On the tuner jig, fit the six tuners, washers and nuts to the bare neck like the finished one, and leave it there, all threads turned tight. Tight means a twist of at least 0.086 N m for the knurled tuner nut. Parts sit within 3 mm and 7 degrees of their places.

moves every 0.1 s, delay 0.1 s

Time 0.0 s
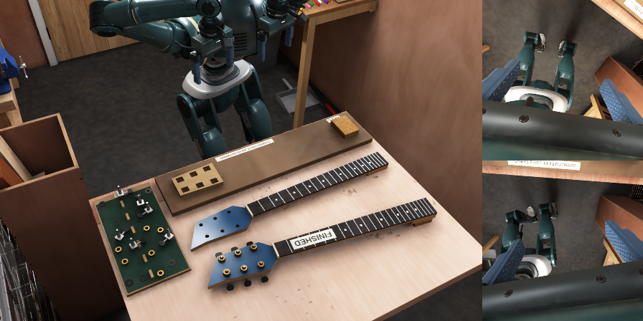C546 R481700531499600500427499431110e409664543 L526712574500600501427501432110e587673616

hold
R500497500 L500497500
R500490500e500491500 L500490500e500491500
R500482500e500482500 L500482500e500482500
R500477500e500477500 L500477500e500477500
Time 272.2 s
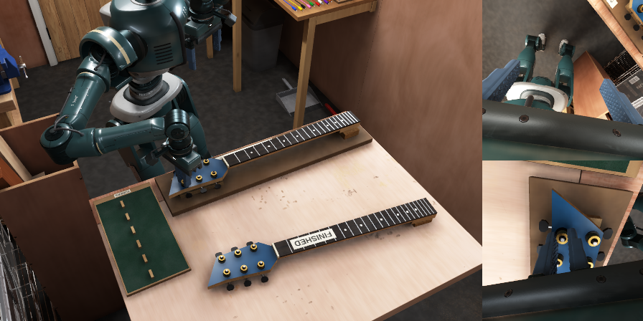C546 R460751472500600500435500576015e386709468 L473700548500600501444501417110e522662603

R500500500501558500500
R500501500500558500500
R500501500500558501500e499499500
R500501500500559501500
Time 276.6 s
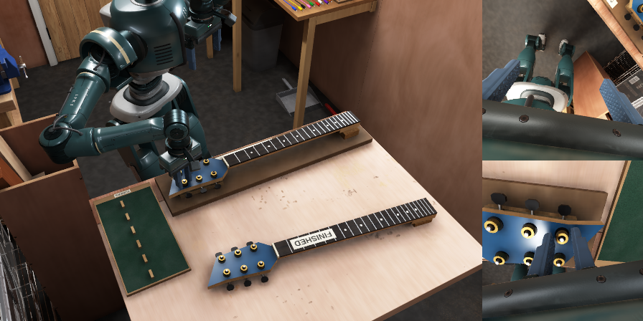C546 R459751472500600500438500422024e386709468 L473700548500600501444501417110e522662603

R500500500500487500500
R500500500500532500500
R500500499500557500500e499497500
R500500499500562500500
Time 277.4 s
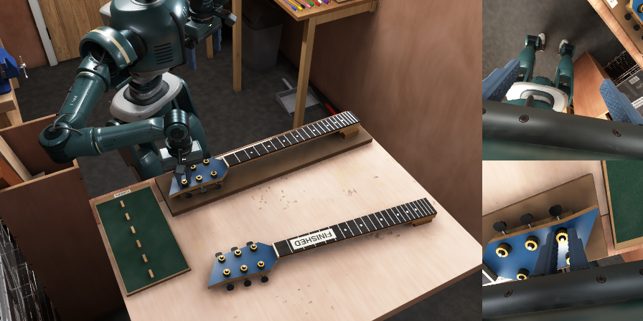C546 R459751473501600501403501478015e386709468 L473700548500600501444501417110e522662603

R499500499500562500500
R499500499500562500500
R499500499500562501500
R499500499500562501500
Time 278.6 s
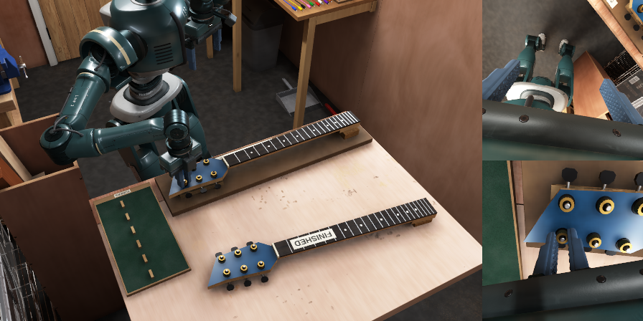C546 R459751472501600500577499563015e386710468 L473700548500600501444501417110e522662603

R499500501500561501500
R499500501500561500500
R499500500501562500500
R499500500501562500500
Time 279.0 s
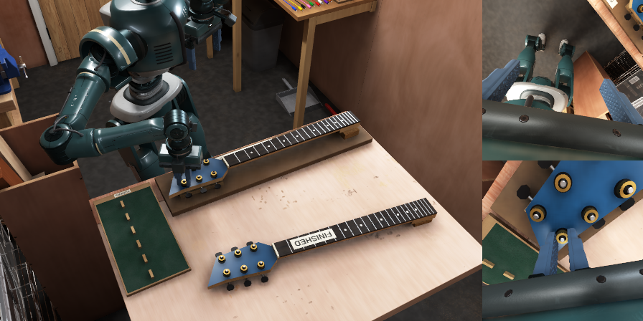C546 R459751472501600499598499480015e386710468 L473700548500600501444501417110e522662603

R500500500501562500500
R500500500500558500500
R500500500500537500500
hold
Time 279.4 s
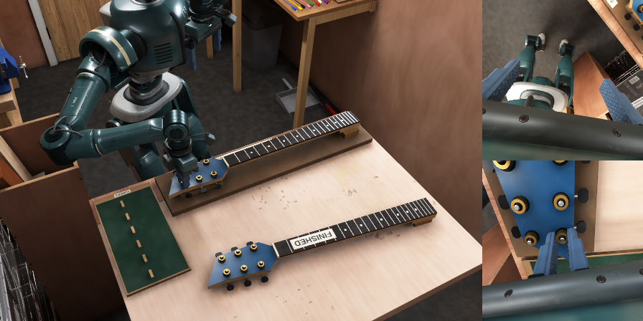C546 R459751472501600500547500412015e386711469 L473700548500600501444501417110e522662603

hold
R500500500500500500500
hold
R500500500500496500510
R500500500500475500509e499495499
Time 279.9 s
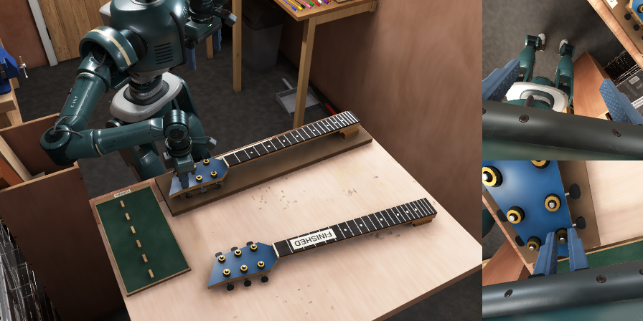C546 R459751472501600500536500407015e386711469 L473700548500600501444501417110e522662603

R500500500500453500500
R500500500500441500500
R500500500499439500500
R500500500499438499500
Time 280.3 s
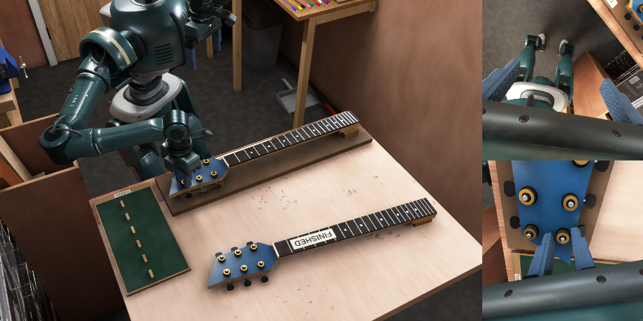C546 R459751472501600500580500440024e386710468 L473700548500600501444501417110e522662603

R500500500500438499500
R500500500500438500500
R500500500500438500500
R500500500499439500500
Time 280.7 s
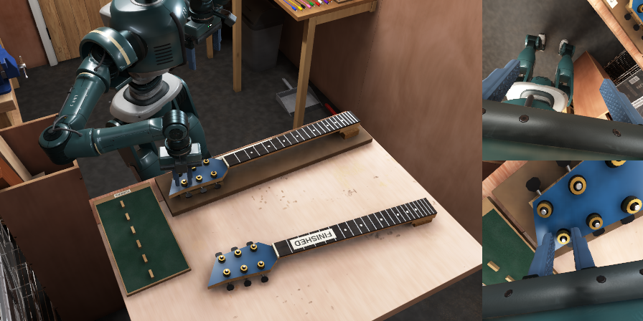C546 R459751472501600500597499525024e385710468 L473700548500600501444501417110e522662603

R500500500499439500500
R500500500500438500500
R500500500500438500500
R500500500500438500500
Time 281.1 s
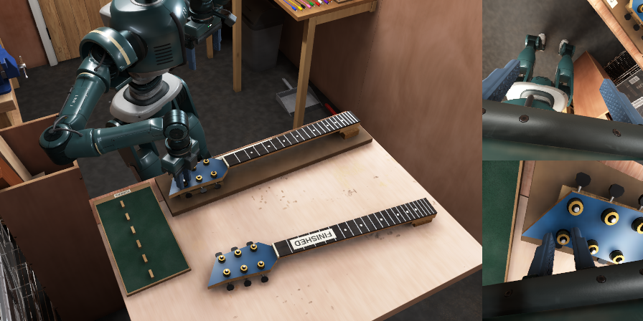C546 R459751472501600500542499591024e385710468 L473700548500600501444501417110e522662603

R500500500500439500500e500497500
R500500500500438500500
R500500500500438499500
R500501500500438500500
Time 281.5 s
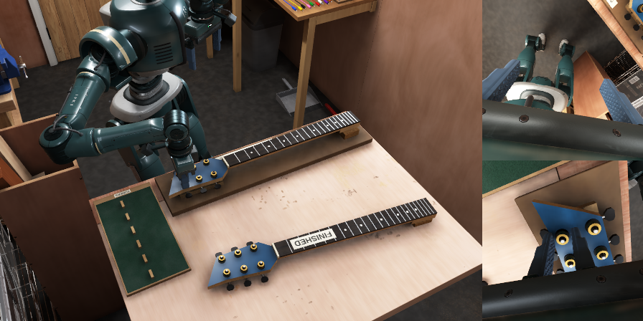C546 R459751472500600501456500590024e386709468 L473700548500600501444501417110e522662603

R500500500500438500500
R500500500500439500500
R500499500500439499500
R500500500499438500500
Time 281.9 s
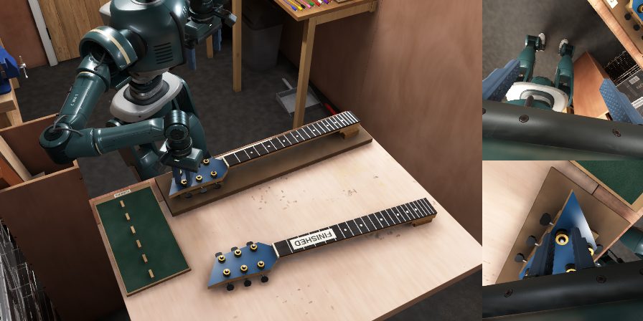C546 R459751472500600501402500522024e386709468 L473700548500600501444501417110e522662603

R500500500499438500500
R500500500500438500500
R500500500500439500500
R500500500500438500500e500495499
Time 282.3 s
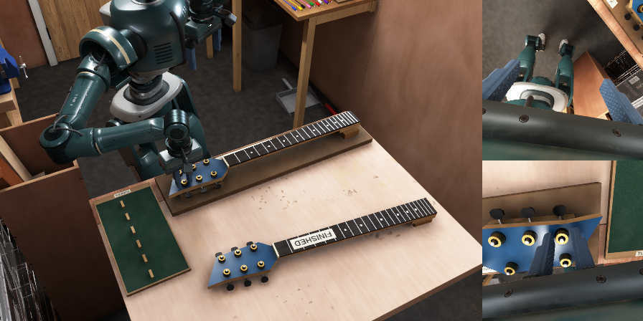C546 R459751472500600500421500438024e386709468 L473700548500600501444501417110e522662603

R500500500500446500485
R500499499500488500500
R500500500500533500500
R500500500500557500500
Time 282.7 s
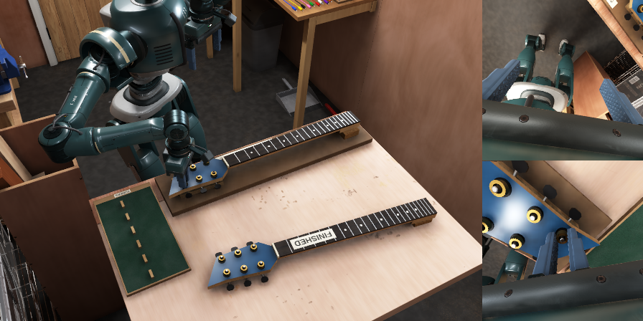C546 R459751472501600500472500404014e385708468 L473700548500600501444501417110e522662603

R500500499500561500500
R500500499500562500495
R500500499500562500500
R499500499500562500500
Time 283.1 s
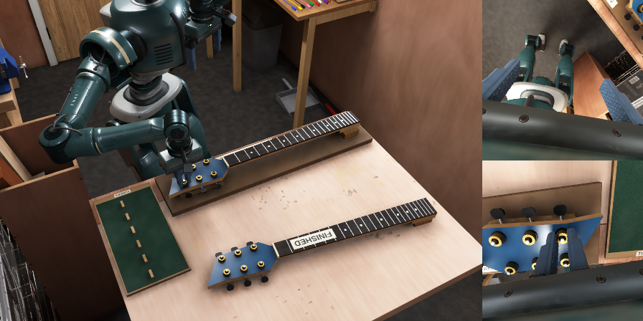C546 R459751472500600500410501457014e386709468 L473700548500600501444501417110e522662603

R499500499500562500500
R499500499500562500500
R499500499500562500500
R499500499500562500500e499497500
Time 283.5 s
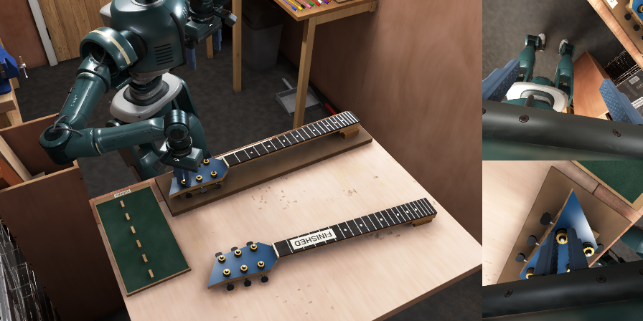C546 R459751472501600500410501544014e386710468 L473700548500600501444501417110e522662603

R499501499501563500500
R499501499501562500500
R499501500500561501500
R499501500500562501500
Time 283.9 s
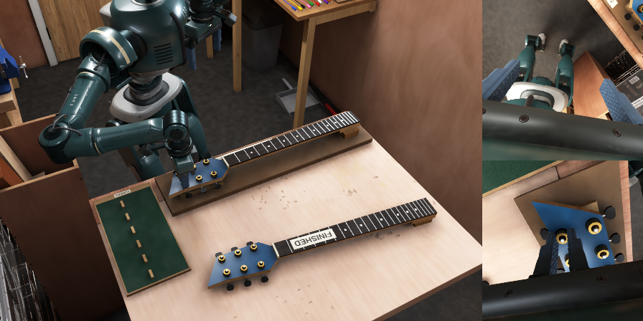C546 R459751472502600501478500597014e385709468 L473700548500600501444501417110e522662603

R499501500500562501500
R499501500501562500500
R499501500501562500500
R499501500501562500500
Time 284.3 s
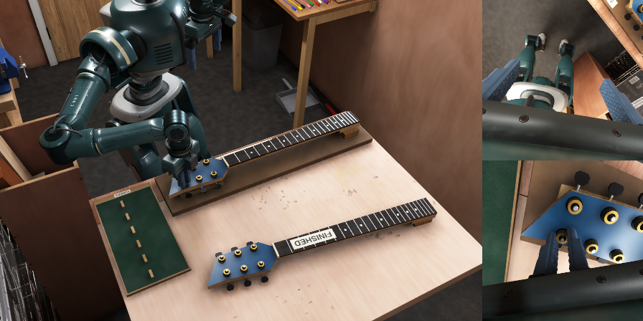C546 R459751472501600500562499578014e385710468 L473700548500600501444501417110e522662603

R499501500500562501500e500499500
R499501500500562501500
R499501500501561500500
R499501500501561500500
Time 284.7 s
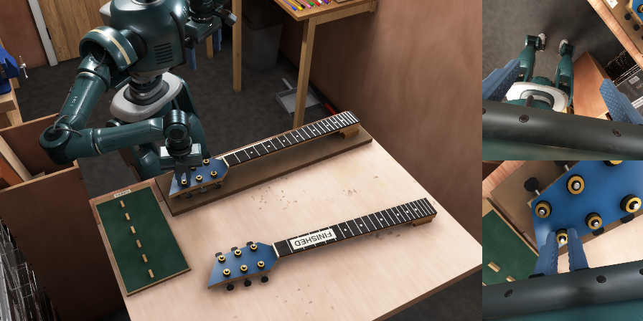C546 R459751472501600500600499501014e385710468 L473700548500600501444500417110e522662603

R499501500501562501500
R500501500500562501500
R500501500500558500500e500497499
R500501500500538500500
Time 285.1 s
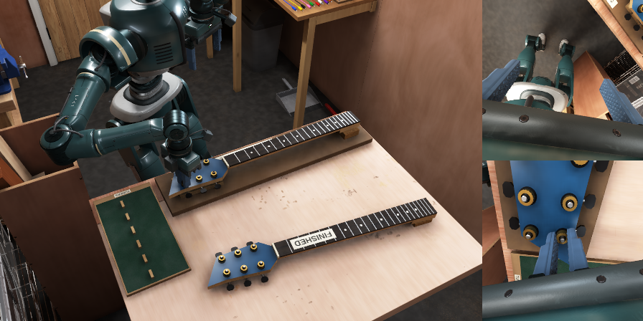C546 R459751472501600500564499423014e386711469 L473700548500600501444501417110e522662603

hold
hold
hold
R500501500500476500510
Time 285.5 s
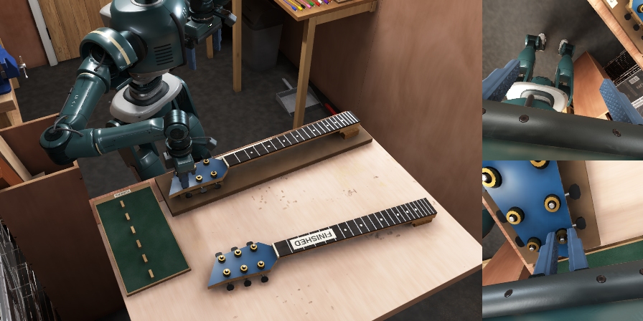C546 R459752472500600500535500406014e386710468 L473700548500600501444500417110e522662603

R500500500500452500500
R500500500500441500500
R500499500500440500500
R500500500500440500500
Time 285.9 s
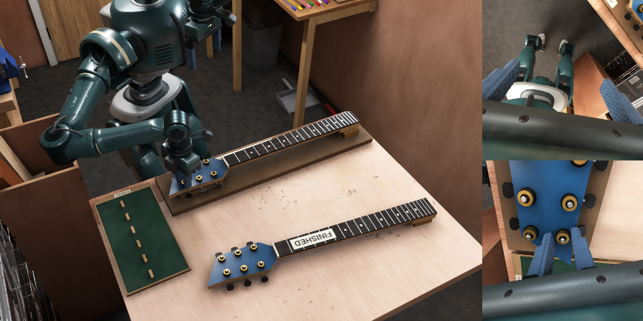C546 R459752472500600500578500438024e386710468 L473700548500600501444501417110e522662603

R500500500500440500500
R500500500500440500500
R500499500500440500500
R500500500500440500500
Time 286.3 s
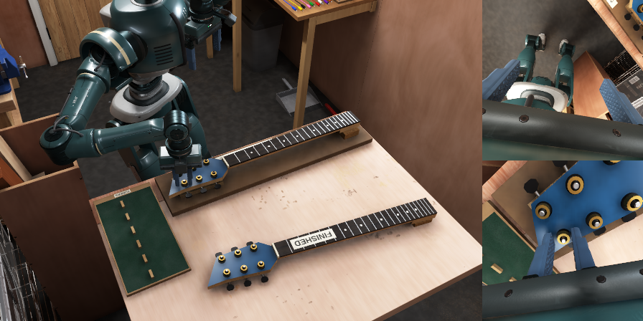C546 R459752472500600500598500519024e386710468 L473700548500600501444501417110e522662603

R500500500500440500500
R500500500500440500500
R500500500500441500500
R500500500500440500500e499496500
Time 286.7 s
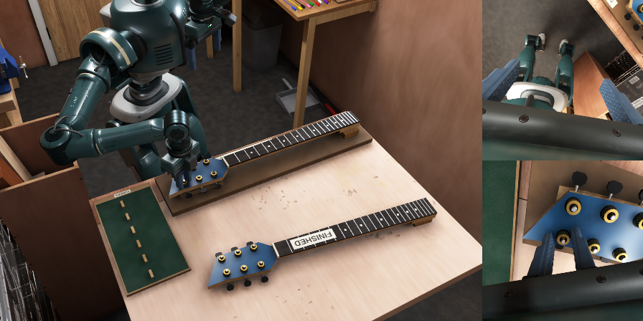C546 R459752472500600500549500587024e386710468 L473700548500600501444501417110e522662603

R500500500500440500500
R500499499500440500500
R500500500500441500500
R500500500500440500500
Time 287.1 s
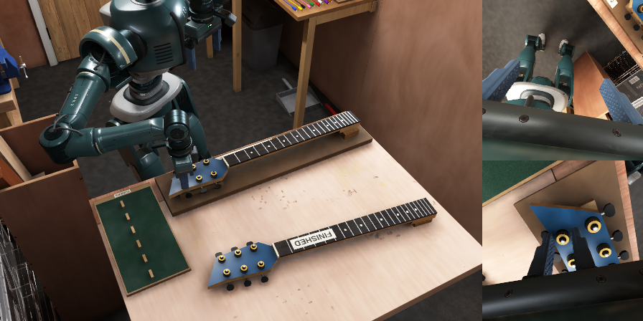C546 R459751472500600500465500594024e386709468 L473700548500600501444501417110e522662603

R500500500500440500500
R500500500500441500500
R500500500500448500485
R500500500500486500500
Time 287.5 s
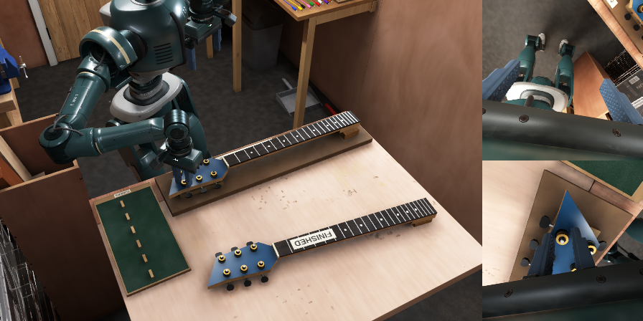C546 R459751472500600500406500535024e386709468 L473700548500600501444501417110e522662603

R500500500500529500500
R500500500501551500500
R500500500501555500500
R500500500500556500494e501499500
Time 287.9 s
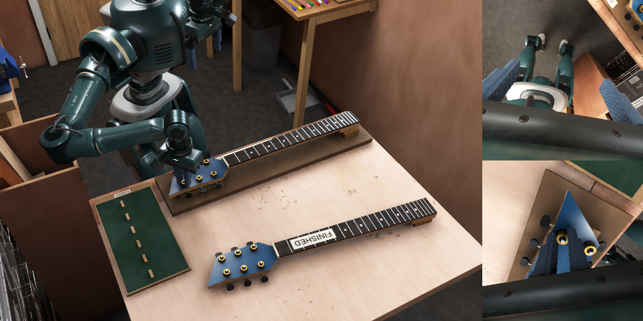C546 R459751472500600500414500551015e386710468 L473700548500600501444501417110e522662603

R500500500500556500500
R500500500500556500500
R500500500500556500500
R500500500500556500500
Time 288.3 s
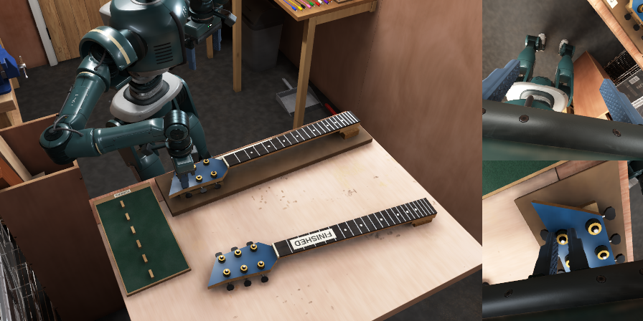C546 R459751472500600501478500597015e386710468 L473700548500600501444501417110e522662603

R500500500500555500500
R500500499500556500500e500499500
R500500499500554500500
R500500499500547500500
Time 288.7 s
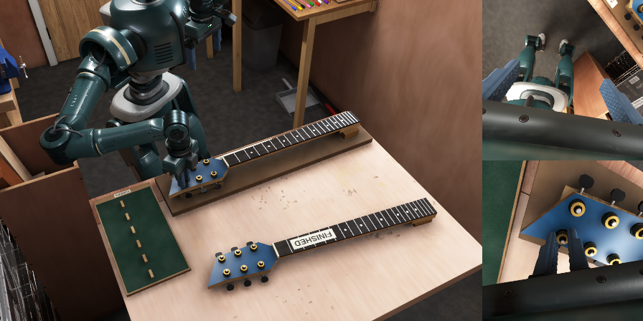C546 R459751472501600501554499584014e386710468 L473700548500600501444501417110e522662603

R499500499500537500500
R500500500500497500500
hold
hold
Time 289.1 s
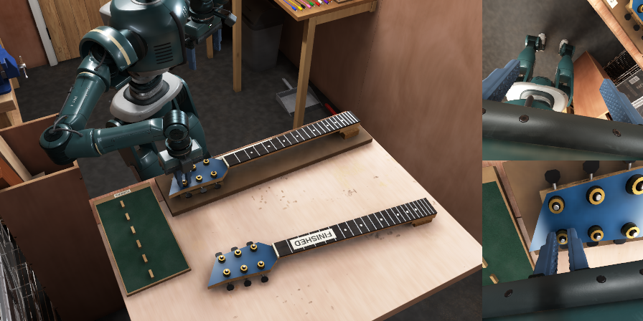C546 R459751472501600500583499555014e385710468 L473700548500600501444501417110e522662603

hold
hold
R500500500500504500500
R500500500500509500500
R500500500500510500500
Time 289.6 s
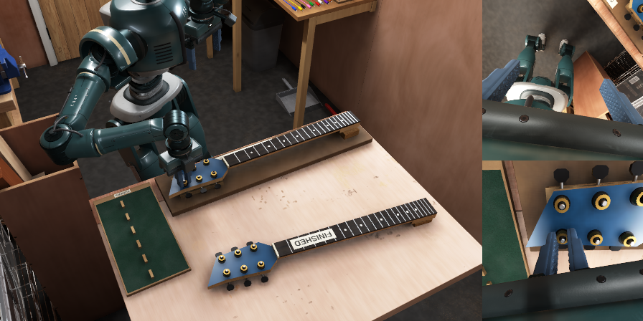C546 R459751472501600500580499561014e386710468 L473700548500600501444501417110e522662603

R500500500500509500500
R500500500500507500500
R500500500500505500500
hold
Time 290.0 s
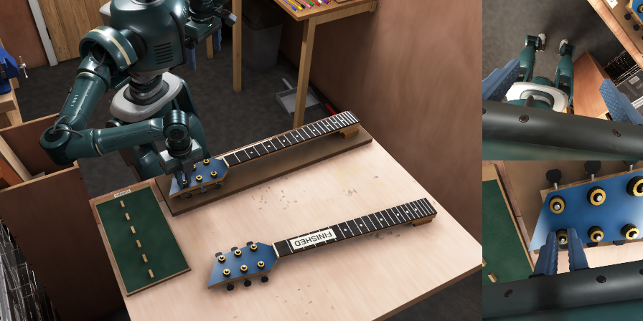C546 R459751472501600500586499550014e386710468 L473700548500600501444501417110e522662603

hold
R500500500500501500510
hold
hold
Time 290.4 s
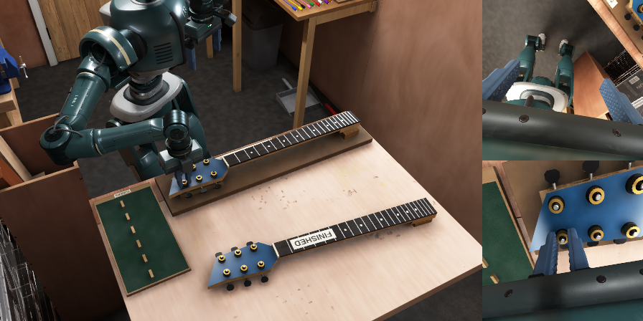C546 R459751472501600500587499549019e386710468 L473700548500600501444501417110e522662603

hold
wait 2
R500493500
R500484500
R500472500
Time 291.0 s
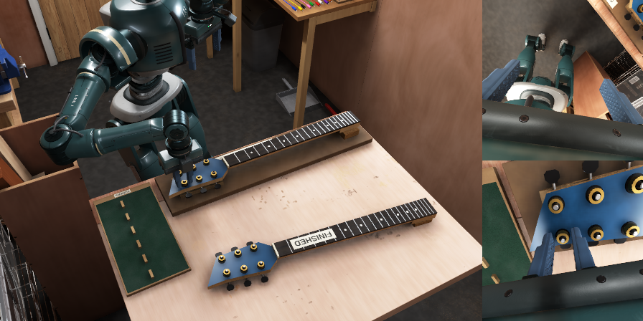C546 R459751472501600500588499548024e386710468 L473700548500600501444501417110e522662603

R501464500500500500540
R502462502500500500540e511488497
R505466504500500500540e513485497
R511472510500500500535e516481496
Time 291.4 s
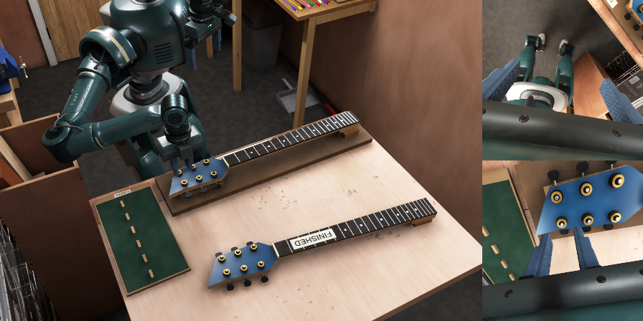C546 R460737473501600500588499548035e389707467 L473700548500600501444501417110e522662603

R519480517e522481496
R525486523e529483497
R530491528e533482499 Le501497500
R534495532e535479501
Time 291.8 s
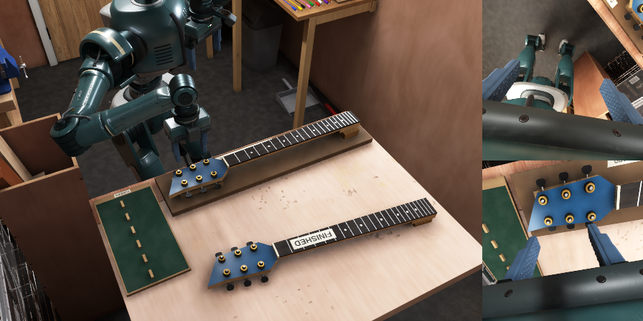C546 R467728479501600500588499548070e398699466 L473700548500600501444501417110e522662603

R536495533e540479504
R535494533e539481506
R531495530e537486508
R524496523
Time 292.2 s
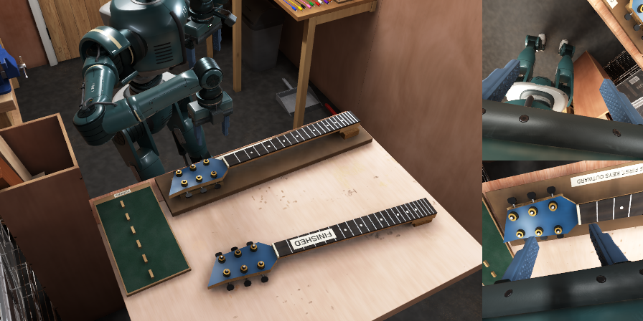C546 R481725493501600500588499548070e413691468 L473700548500600501444501417110e522662603

R516497515
R508498507
hold
hold
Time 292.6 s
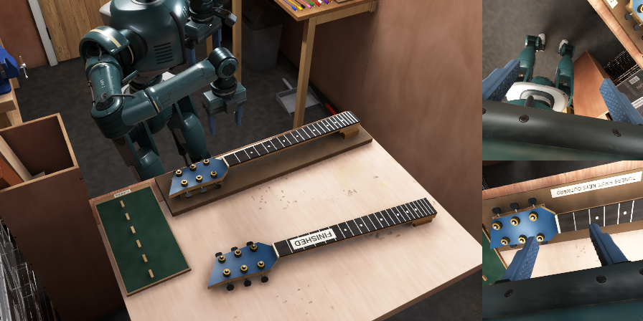C546 R488724500501600501588499548070e422689470 L473700548500600501444501417110e522662603

hold
hold
hold
hold
